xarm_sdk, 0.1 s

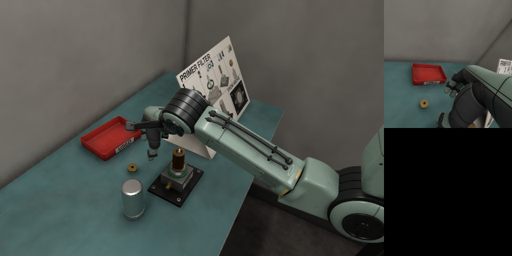R 532 -167 131, 19 0 -98, 45 -89 9, 50, tips 19 21 149, 30 90 150, 8 91 150, -14 48 80. Camera 326 337 636, 14 -77 -63, -96 -25 9
arm.set_servo_cartesian([531.7, -166.9, 130.9, 174.8, -9.4, 27.9])
arm.set_gripper_position(369)
arm.move_thumb(19.4, 21.4, 148.7)
arm.move_index(30.3, 90.5, 150.3)
arm.move_middle(7.9, 90.7, 149.9)
arm.move_ring(-13.6, 48.4, 79.8)

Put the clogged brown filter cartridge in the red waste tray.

arm.set_servo_cartesian([512.6, -164.5, 146.9, 174.5, -11.5, 19.5])
arm.move_thumb(20.1, 21.4, 149.0)
arm.move_index(30.2, 90.7, 150.4)
arm.move_ring(-13.6, 47.7, 79.9)
